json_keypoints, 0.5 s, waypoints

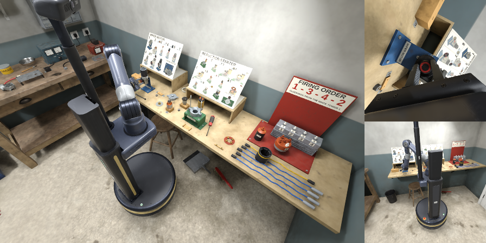R 443 388 932, 94 22 -24, 1 71 70, 30. Base. Camera -321 -719 1771, 53 44 -73, 63 -77 0
{"arm": {"points": [329.7, 361.2, 961.0, 442.8, 370.3, 914.6, 443.3, 405.9, 950.0]}, "base": [0.0, 0.0, 0.000]}

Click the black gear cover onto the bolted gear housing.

{"arm": {"points": [327.3, 361.5, 962.2, 439.9, 365.0, 909.3, 441.0, 411.8, 956.0]}, "base": [0.1, 0.0, 0.000]}
